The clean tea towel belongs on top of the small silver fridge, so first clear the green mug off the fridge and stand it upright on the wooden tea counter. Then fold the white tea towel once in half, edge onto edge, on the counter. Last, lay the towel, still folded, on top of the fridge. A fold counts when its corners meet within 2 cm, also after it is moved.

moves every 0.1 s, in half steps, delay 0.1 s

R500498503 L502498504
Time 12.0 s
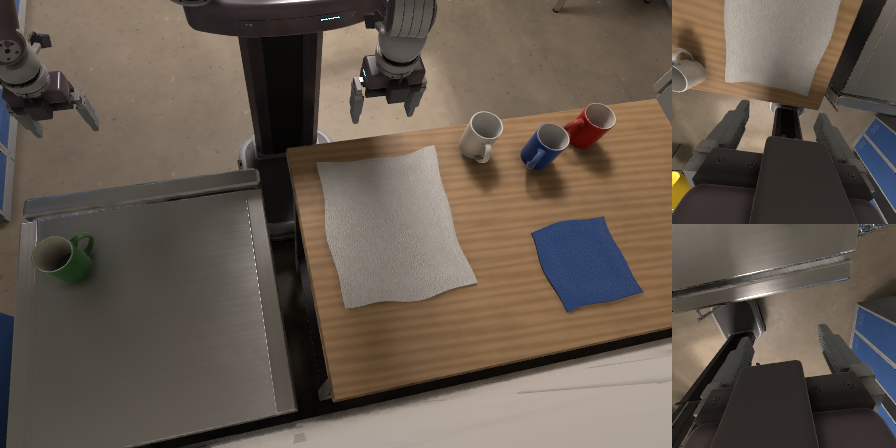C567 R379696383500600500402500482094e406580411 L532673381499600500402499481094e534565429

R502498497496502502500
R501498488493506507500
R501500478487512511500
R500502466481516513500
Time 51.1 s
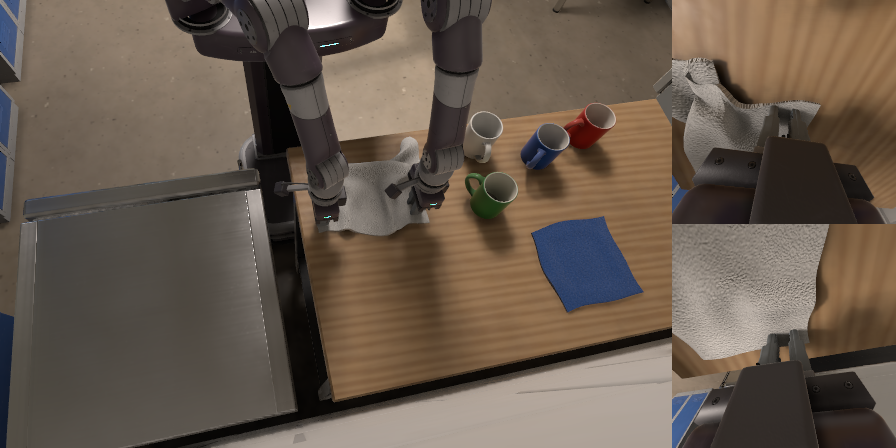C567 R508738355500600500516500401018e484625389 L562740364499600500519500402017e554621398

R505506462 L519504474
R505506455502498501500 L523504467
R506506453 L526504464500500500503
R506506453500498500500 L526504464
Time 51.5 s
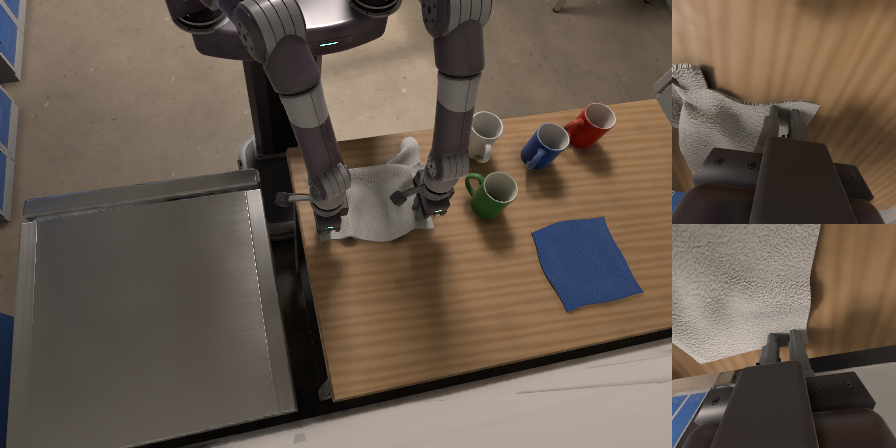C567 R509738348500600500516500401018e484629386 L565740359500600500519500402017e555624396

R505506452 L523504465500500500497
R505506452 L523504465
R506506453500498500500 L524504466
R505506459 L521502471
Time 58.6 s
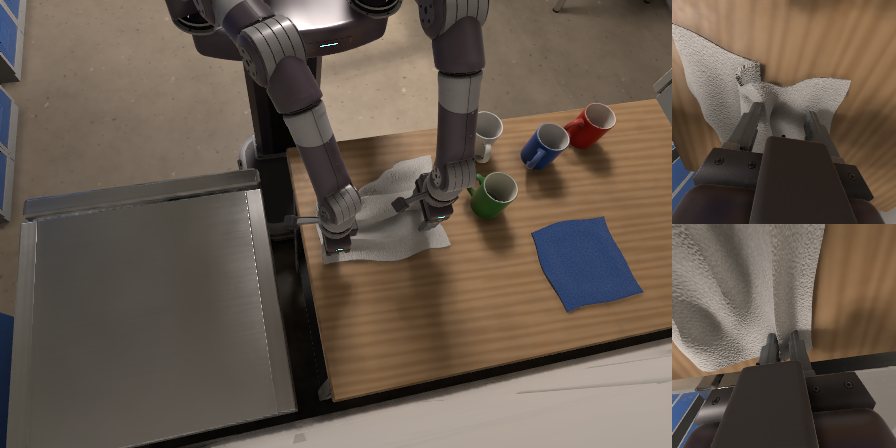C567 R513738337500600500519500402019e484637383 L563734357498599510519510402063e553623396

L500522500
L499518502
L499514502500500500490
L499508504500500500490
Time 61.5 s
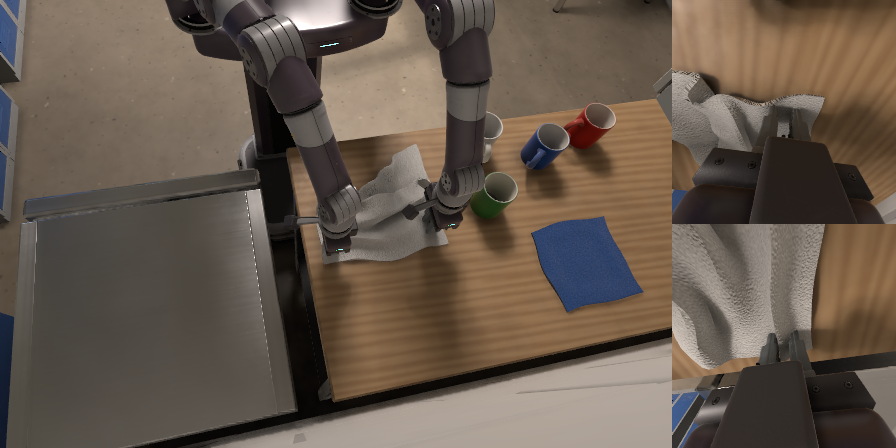C567 R513738337500600500519500402019e484637383 L569739352500600500519500402020e557629395

L509506477
L514504466498500499497
L516504460
L516504460
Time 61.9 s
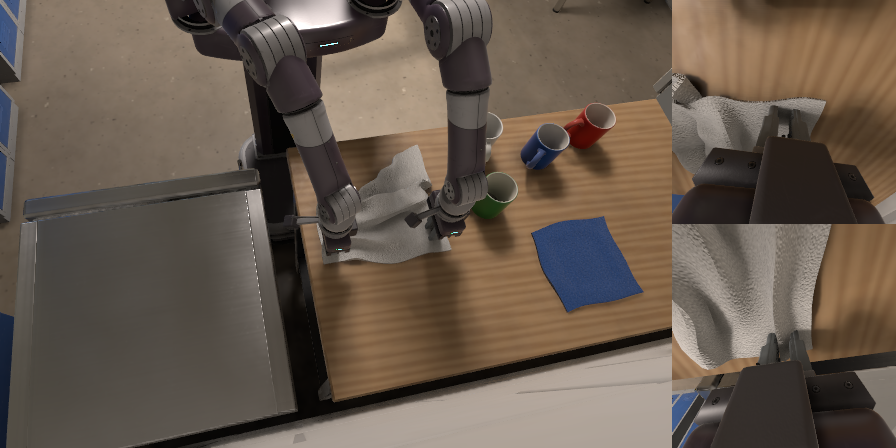C567 R513738337500600500519500402019e484638383 L572740346500600500519500402017e558634393

L516504464
L515504469
L508504481
L503504495500498500503
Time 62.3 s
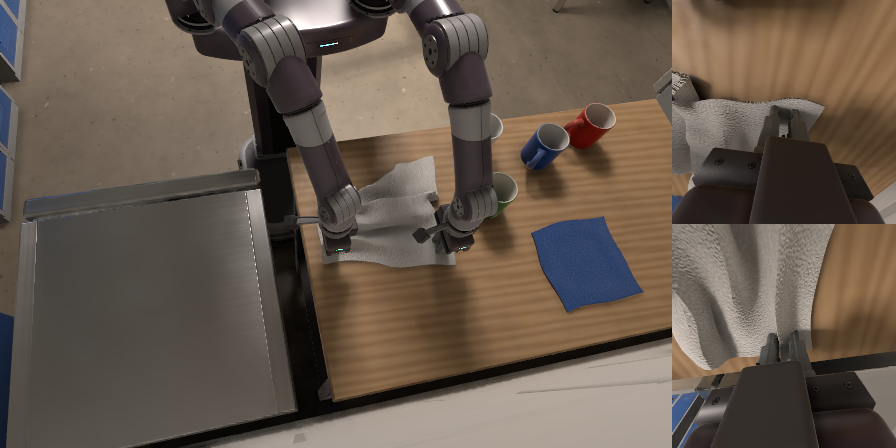C567 R513738337500600500519500402019e484638383 L575740338500600500518500402017e559641392

R495506504
L500504500500500497500
L500504500500500497497
hold
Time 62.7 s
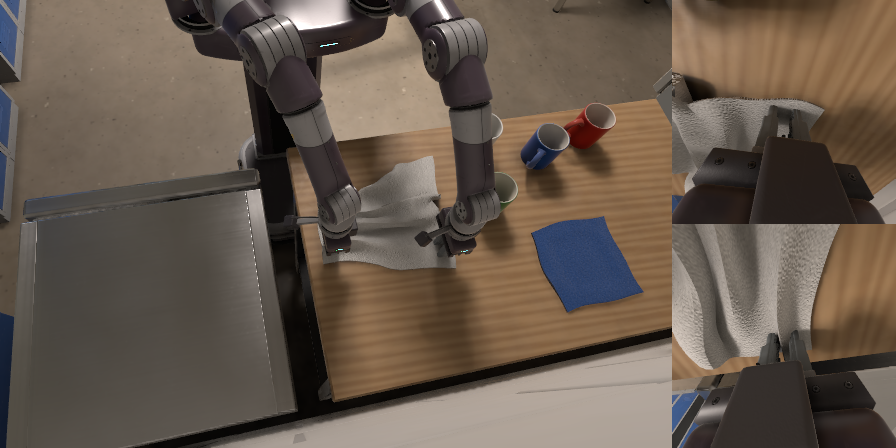C567 R513738337500600500519500402019e484637383 L575740338500600500519500402019e559641392

hold
L500504503
hold
hold
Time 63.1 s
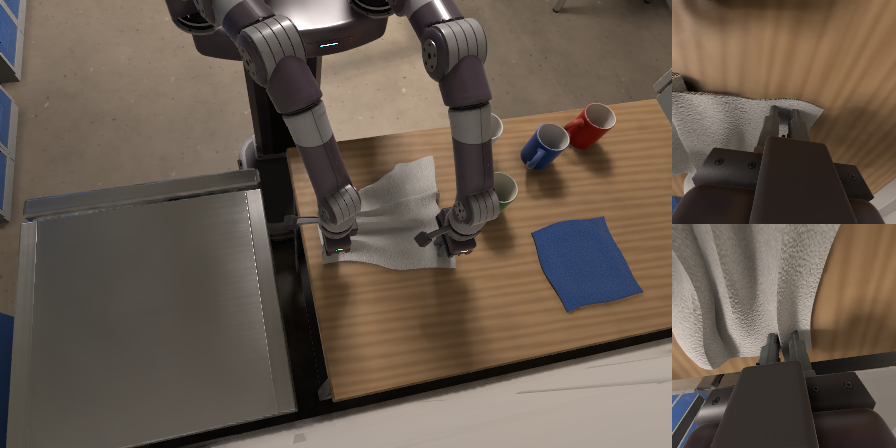C567 R513738337500600500519500402019e484637383 L575740338500600500519500402017e559641392

L500504503500500500503
hold
L499504502500500500497
hold
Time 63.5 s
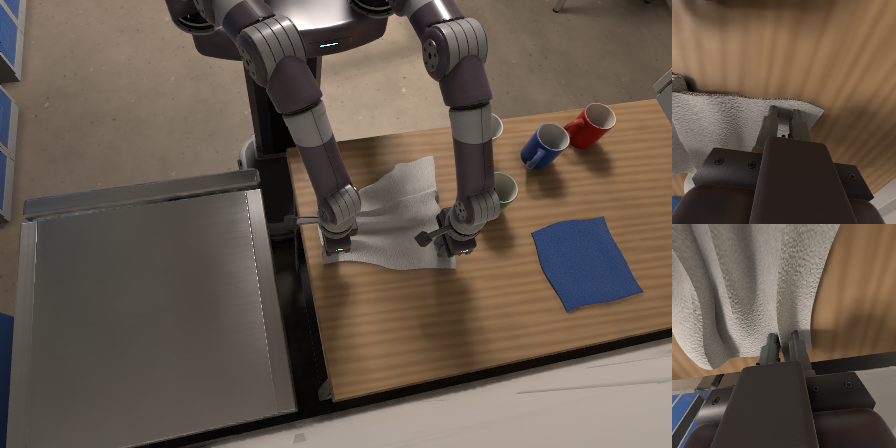C567 R513738337500600500519500402019e484637383 L575740338500600500519500402019e559641392

hold
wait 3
L500502503
L500492503501500498503
L498480503501500498520
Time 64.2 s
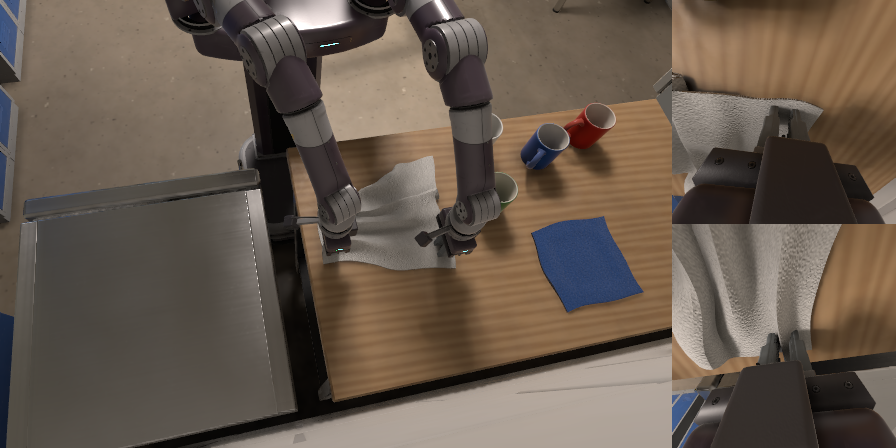C567 R513738337500600500519500402019e484637383 L575740338499600500519500402018e559641392

L487474505
L476476510498500499519
L472484512
L471492514500500500514
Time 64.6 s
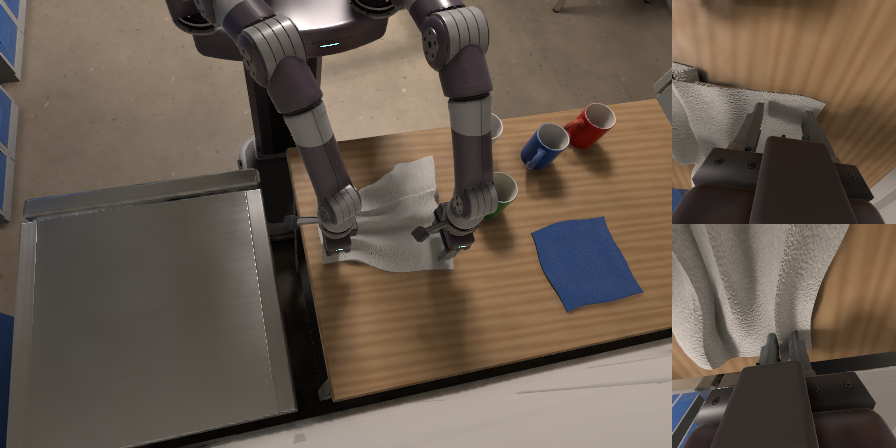C567 R513738337500600500519500402019e484637383 L572736339500600499519499402056e557636392

L470500511
L473506510502500501503
L481510509
L488514506500500500500
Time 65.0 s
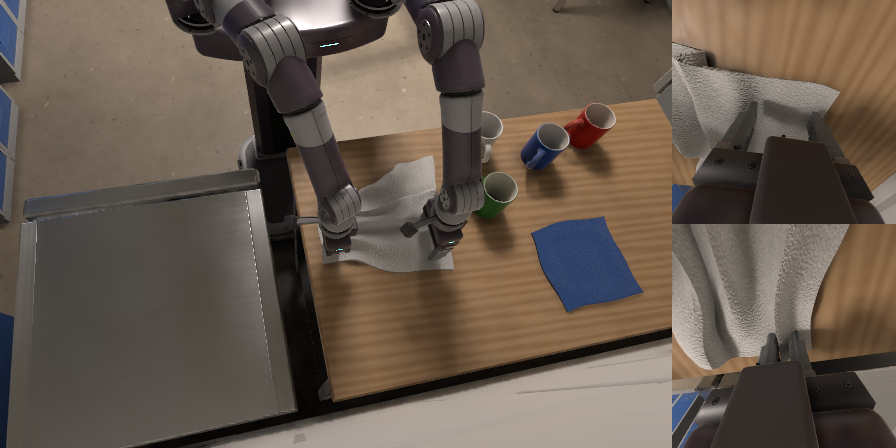C567 R513738337500600500519500402019e484637383 L567736341500600500519500402073e554632393

L493514503
L496514502
L497512500
L499510502500500500496
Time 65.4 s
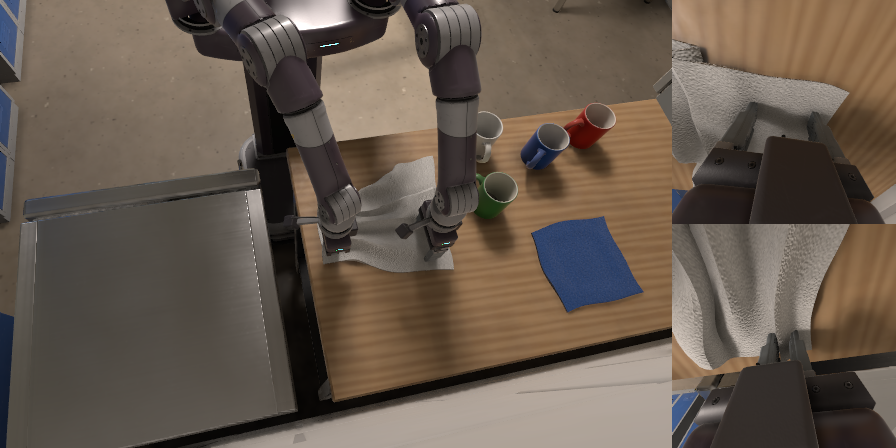C567 R513738337500600500519500402019e484637383 L566740342500600500519500402073e554634392

L499506502
L499506502500502500494
hold
L498506503500500500497
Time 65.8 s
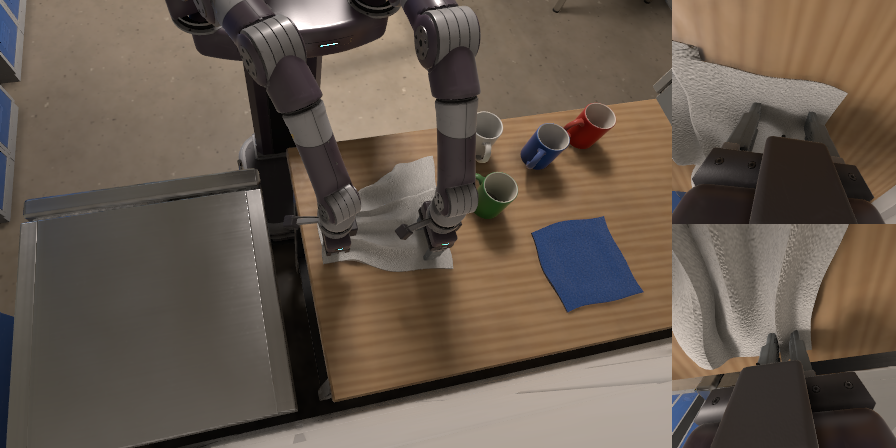C567 R513738337500600500519500402019e484637383 L566740342500600500518500402063e554635392

hold
L498506503500500500495
hold
hold
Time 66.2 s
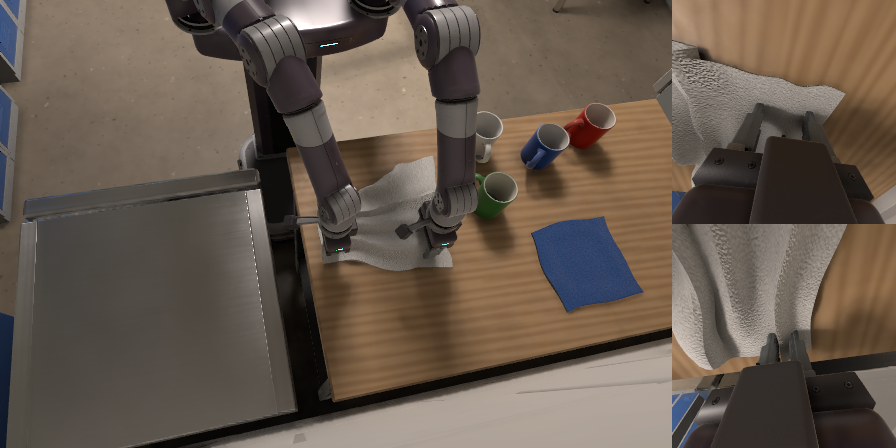C567 R513738337500600500519500402019e484637383 L566740342500600500518500402056e554635392

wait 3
L499496502
L496486502500498500503
L488484496500498500503
L479488492
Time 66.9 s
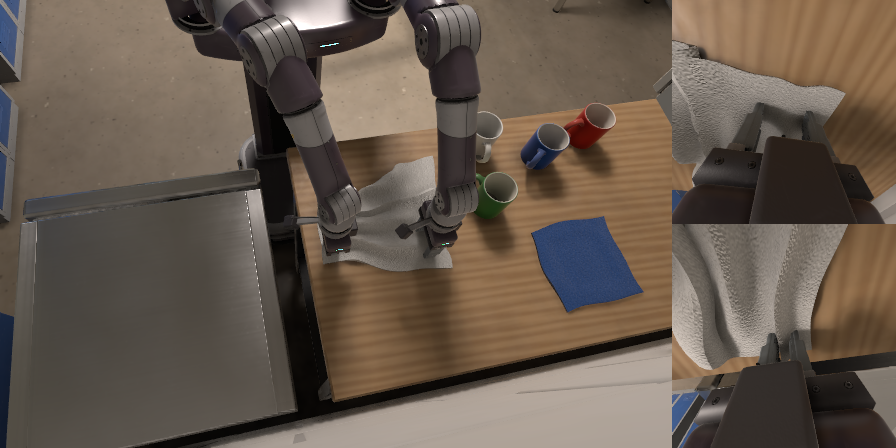C567 R513738337500600500519500402019e484637383 L566739342500600500519500402057e554634392

L475494490
L475498490
L481504492
L489510495
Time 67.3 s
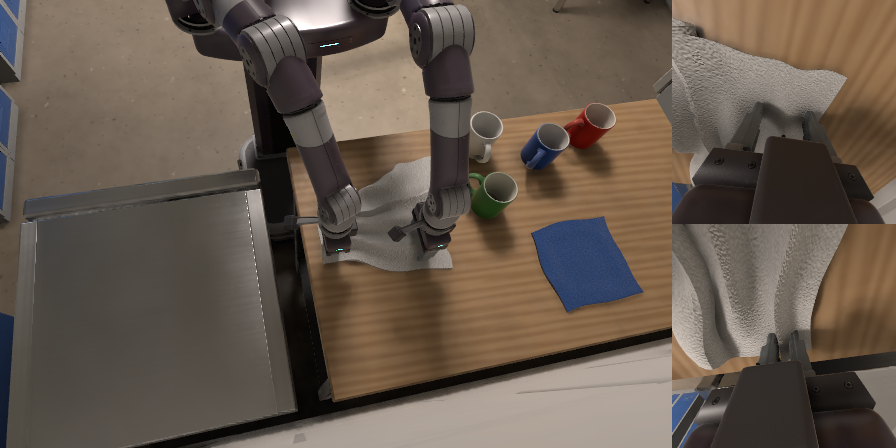C567 R513738337500600500519500402019e484637383 L560738339500600500519500402058e550635391

L496512499
L497510500500500500496
L499506502
L498504503500502500492
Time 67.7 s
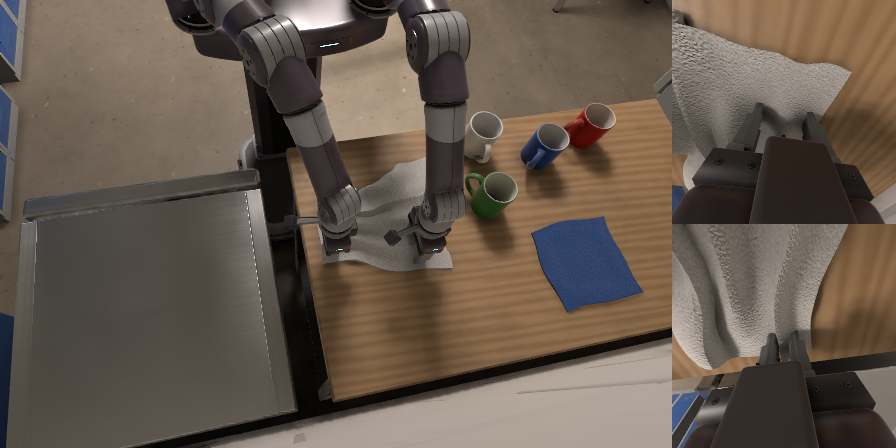C567 R513738337500600500519500402019e484637383 L560740339500600500519500402055e550636390

hold
L498504503500500500496
hold
hold
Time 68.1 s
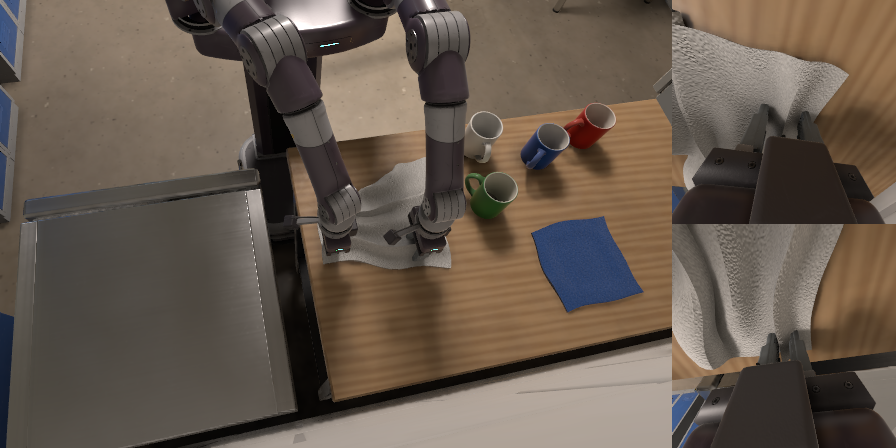C567 R513738337500600500519500402019e484637383 L560740339500600499518499402043e550636391

hold
L499504502501500498490
L499504502501502498490
L498504503500500500490
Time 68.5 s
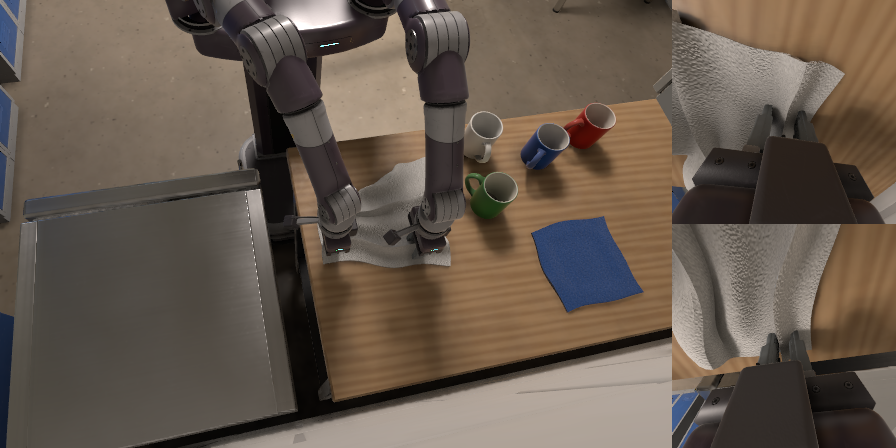C567 R513738337500600500519500402019e484637383 L560740339500600500518500402033e550636390

L498504503500500500490
L498504503500500500493
R496506502502502501491 L498504503500500500490
L499504504502500501492
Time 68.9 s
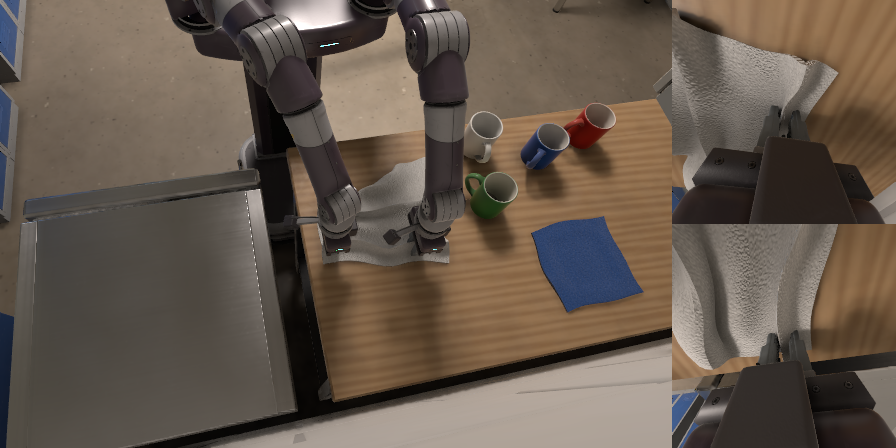C567 R513738337500600500519500402017e484638383 L560740339500600499518499402014e550636391

R495506504500500500500
R497506505
L499504504501500498500
R497506505502500501495 L499504504501500498495
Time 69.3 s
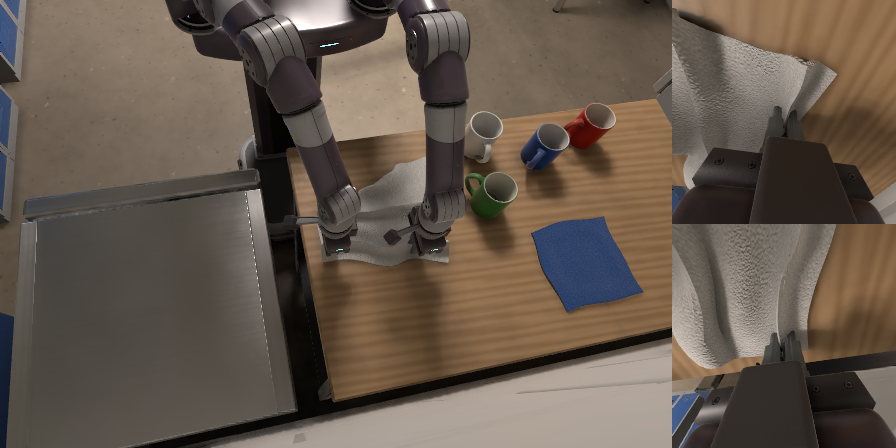C567 R513738337500600500519499402010e484637383 L560740339500600499518499402008e550636391

R497506505502500501495
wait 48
R497504505 L499502504
R497492505 L499490504
R497476505 L499472504
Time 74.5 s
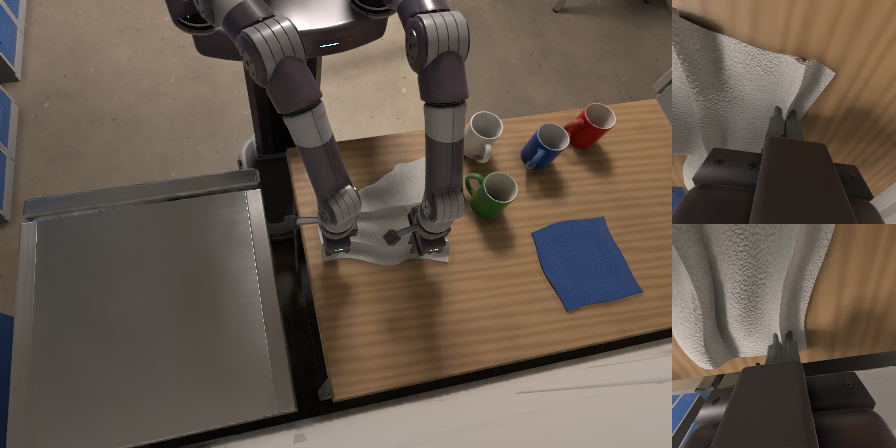C567 R513738337500600500519500402003e484637383 L560740339500600499518499402006e550636391

R498454506498500499500 L499450509497500500500
R497440510496500499500 L498438520496500499500
R498430520491500499500 L497430535491500499500
R499424526487500498500 L499428546487500498500
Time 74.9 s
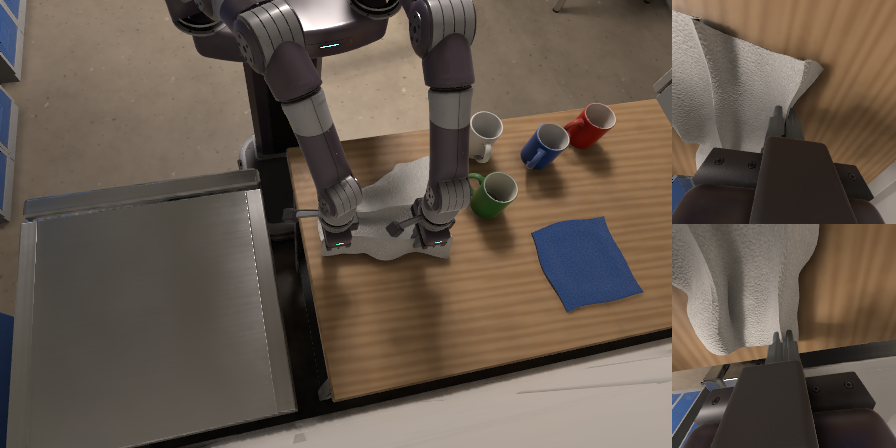C567 R513730338500600499519499402003e483629385 L560731340500600498518498402006e550627393

R501420530484500498500 L500428552487500498500
R501420533484500498500 L499428553487500498500
R498422533485500497500 L499428553487500498500
R497424535487500498500 L497428552488500496500
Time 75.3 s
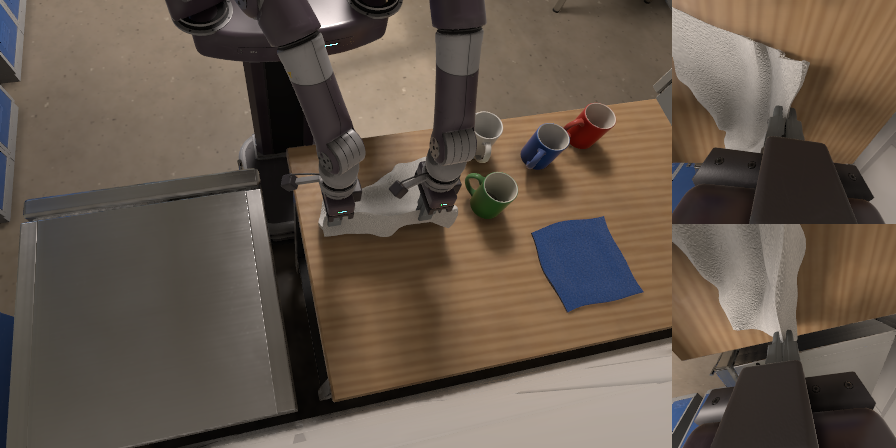C567 R513713344502599487518487403003e481611395 L560716350502599487518487403006e549607405

R495426541490500497500 L496430554490500497500
R495428545492500497500 L494432557491500499500
R492432549496500499500 L493434559
R489434553 L492434560498498499500
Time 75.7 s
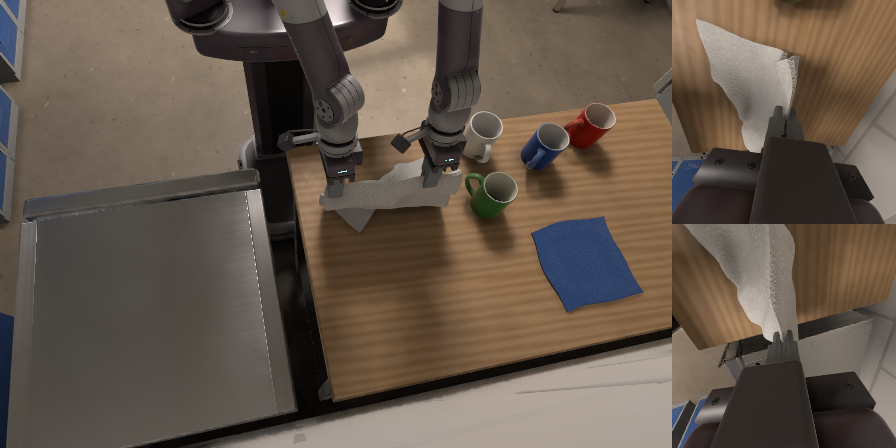C567 R513697353505597478518478404003e476596407 L560701362504597478518477404006e546591420

R488438555502502501500 L489436561
R488440558 L486436564
R486440561 L485436566503500500500
R486438561 L486436564
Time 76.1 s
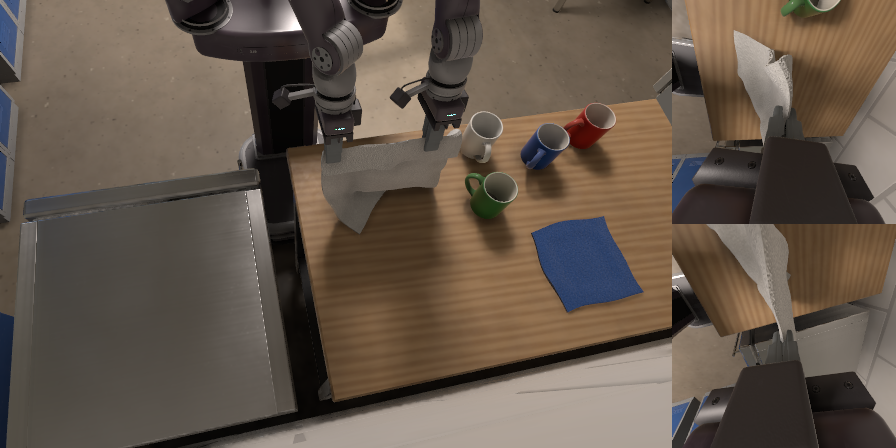C567 R511683365504597477517477404003e470586419 L558686375504597476518476405006e542581437

R487440560503500502500 L486438564504500501500
R488442558 L486438564
R489446553 L488442558
R491452547503498500500 L490450552
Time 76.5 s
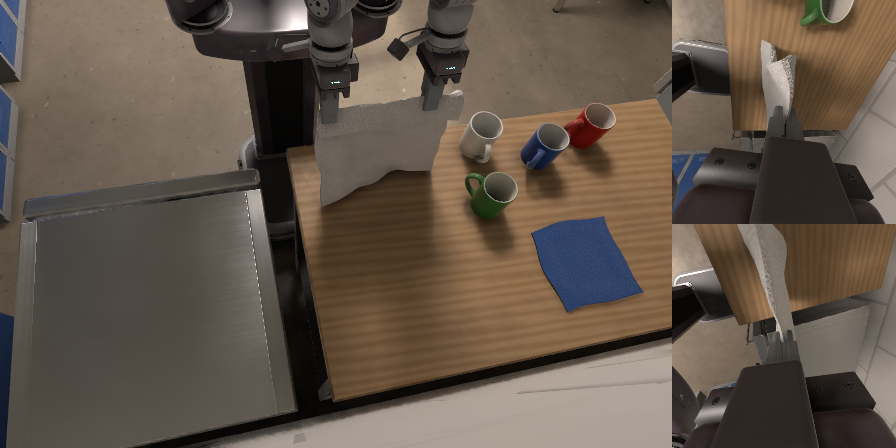C567 R508670378504597478517478404003e462579430 L555673389504597478518478404006e537575456

R492464536 L491462540503500500500
R494476523 L493474524
R497488510502500501500 L497488510
hold
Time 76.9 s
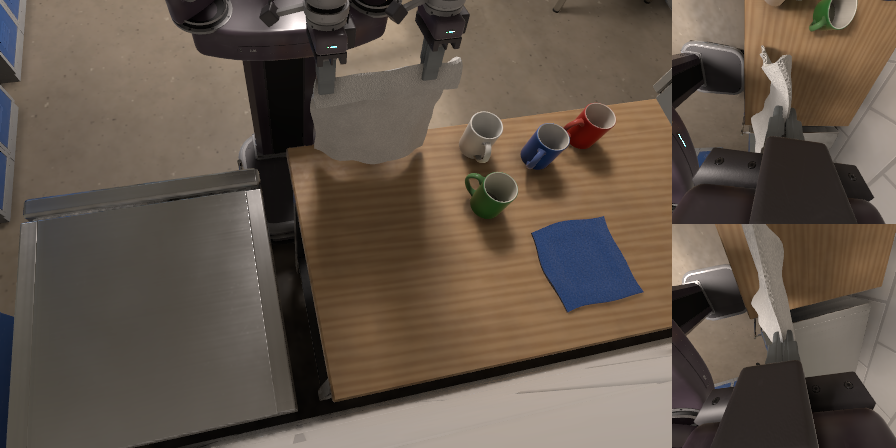C567 R506662386504598479518478404003e456576437 L553664398504598479518478404006e534574468

L500498500
hold
hold
hold
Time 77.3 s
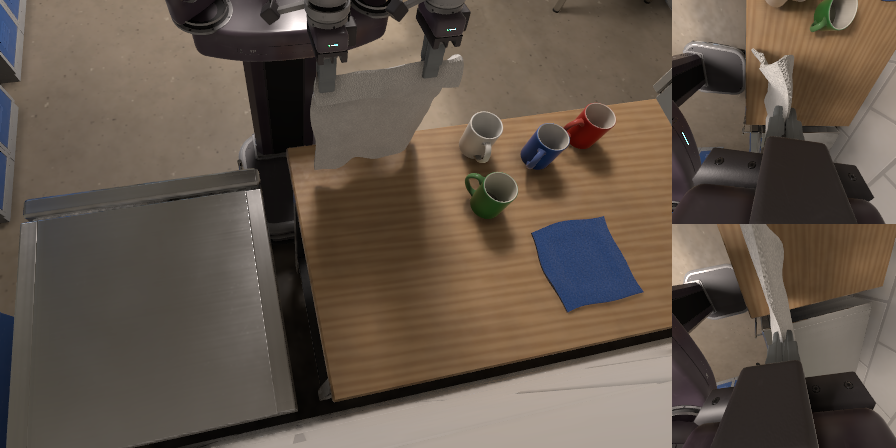C567 R506662386504598480518479404003e456576437 L553664398504598479518479404006e534574468

hold
hold
hold
hold
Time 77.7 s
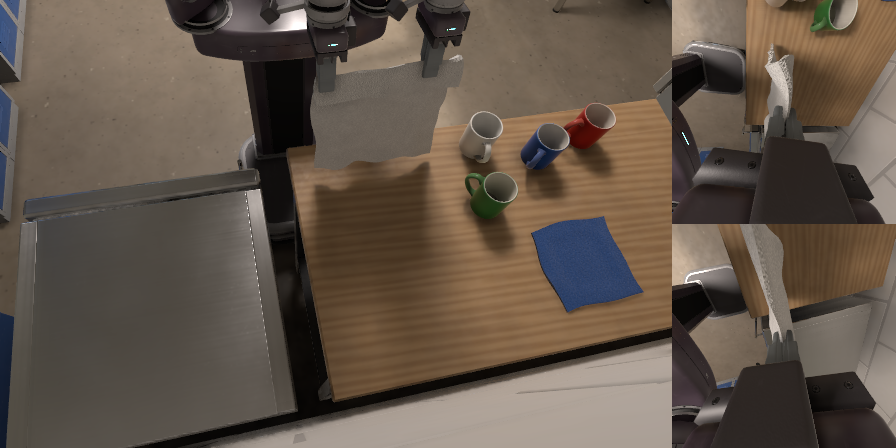C567 R506662386504598480518479404003e456576437 L553664398504598479518479404006e534574468

hold
hold
hold
hold
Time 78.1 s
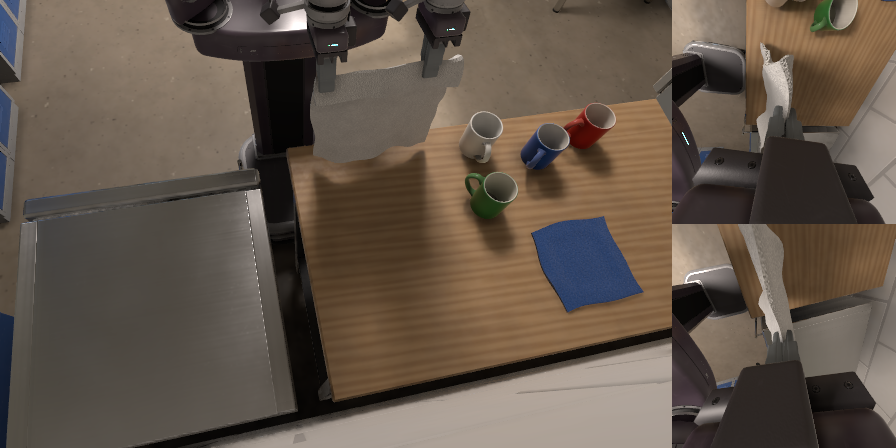C567 R506662386504598480518479404003e456576437 L553664398504598479518479404006e534574468

hold
hold
hold
hold
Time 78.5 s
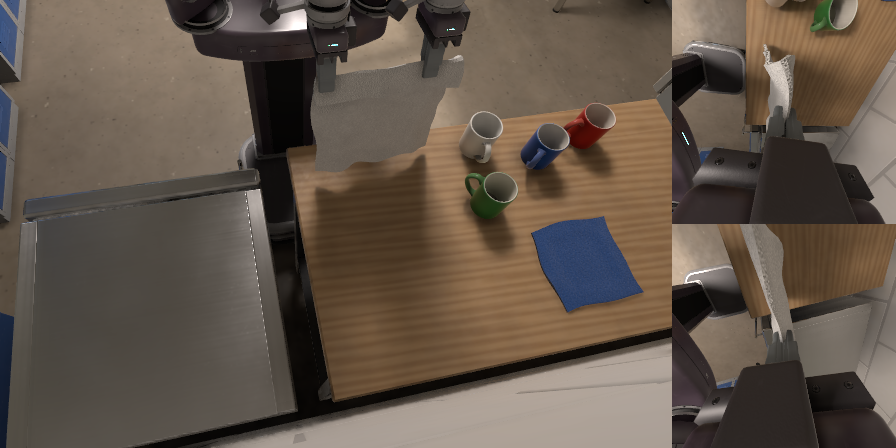C567 R506662386504598480518479404003e456576437 L553664398504598479518479404006e534574468

hold
R502510487 L502510487
R507522473497500500500 L507520473497500500500
R511534457496500499500 L512532455494500501500
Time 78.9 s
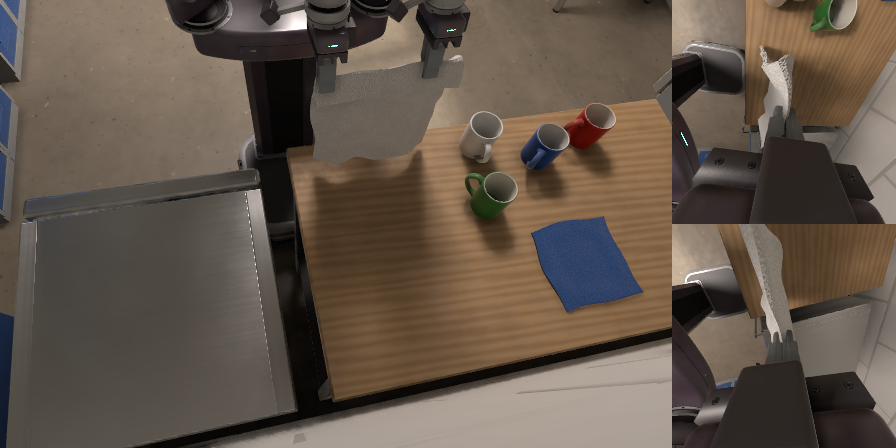C567 R507663385504598479518479404003e457576436 L554665397504598479518479404006e534574466

R516540443494500498500 L516538440491500499500
R517540428491500499500 L518540427490500497500
R515538420490500497500 L516536418490500497500
R515538417490500497500 L515536417490500497500
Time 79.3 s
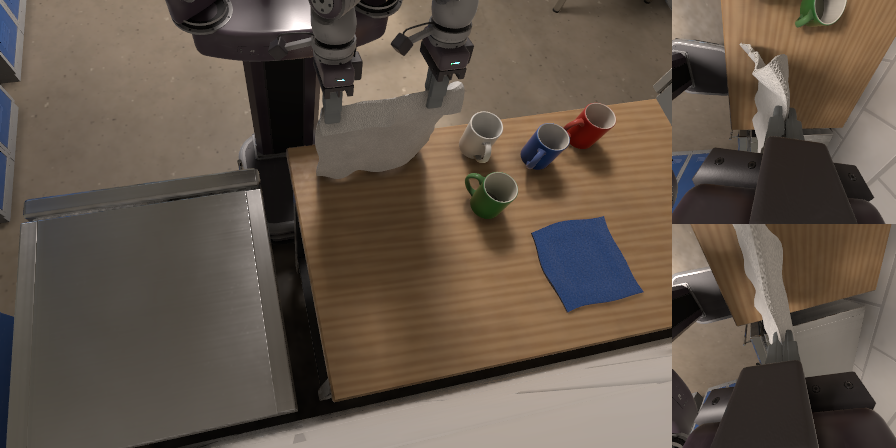C567 R510672371504597475518474405003e466582425 L558674382505597475518474405006e540577448

R515542420490500497500 L514540419490500497500
R514548424490500497500 L513546423488500499500
R512554428490500497500 L512552428488500499500
R511558432490500497500 L513556430490500497500
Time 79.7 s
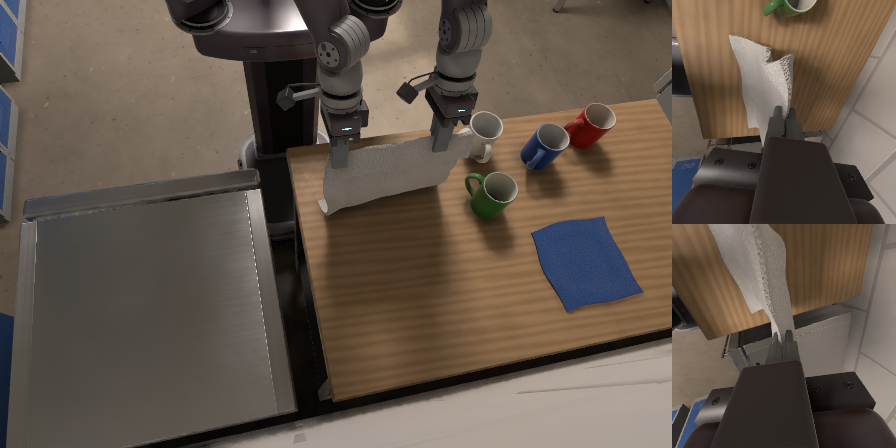C567 R514681355505595470518469407003e472588416 L560683366506595469518469407006e543582435

R511560432490500497500 L513558433490500497500
R512560435491500499500 L512558435491500499500
R510562438492500497500 L510560438491500499500
R508564444492498497500 L509564443491500499500
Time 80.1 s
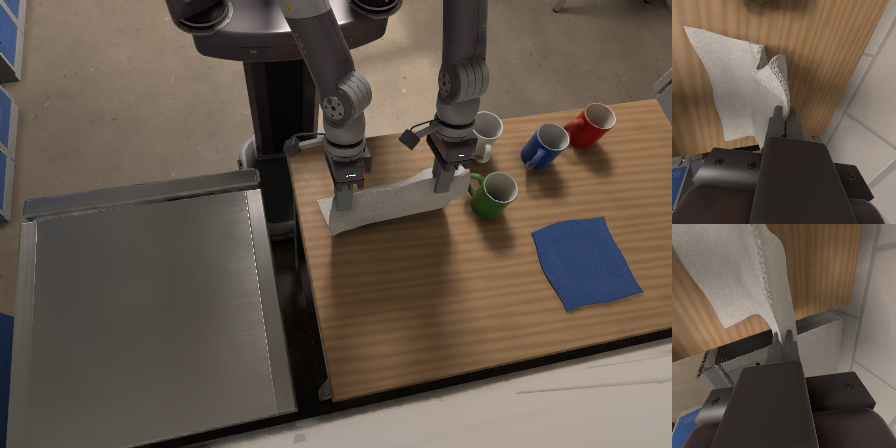C567 R516694340506593464517464408003e478599404 L563696351507593464517464408006e547592420

R506566450491498499500 L509564450492500497500
R508568454 L508564454494500498500
R509568457494500498500 L508566454493500500500
R506568457494500498500 L508568454
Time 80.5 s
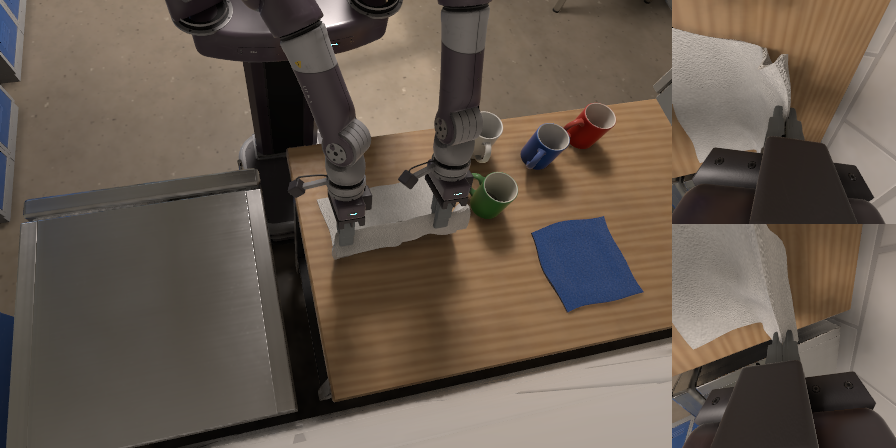C567 R519711327507592460518460410003e483617393 L566713338507591460517459410006e551609405

R506568457494500498500 L506566457494500498500
R505562462 L505560462
R503554468 L504552466496498499500
R504548473 L504544471
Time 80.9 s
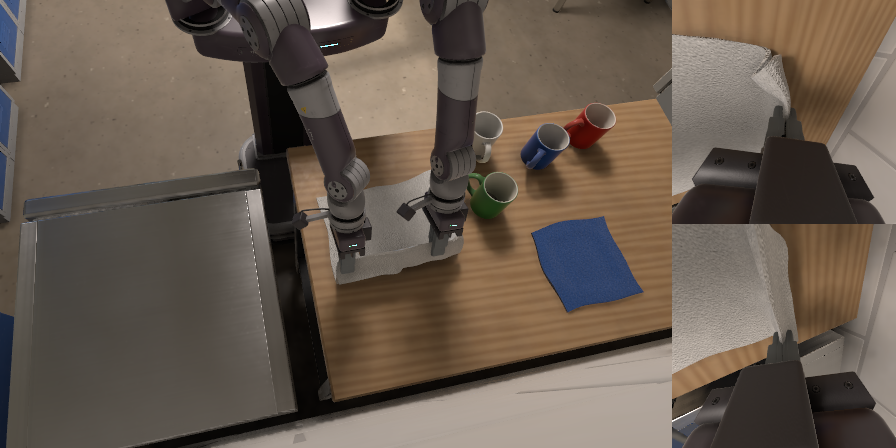C567 R521726318508591458517458411003e485632386 L568728329508590458517457411006e553623397

R503542478 L503540478
R501534481 L503532482
R500528486 L502524484
R499514492 L500514493
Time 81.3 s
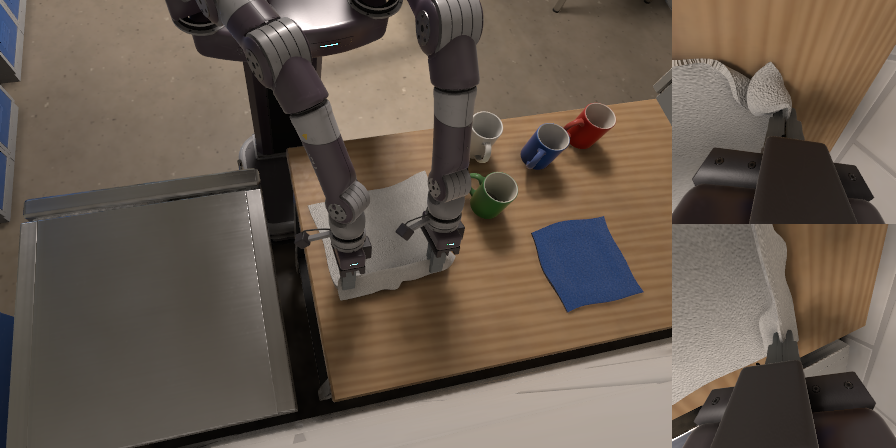C567 R522734313508590458517457411003e486640384 L569736324508590457517456412006e553631394

hold
R496504502497500500500
hold
L499500502
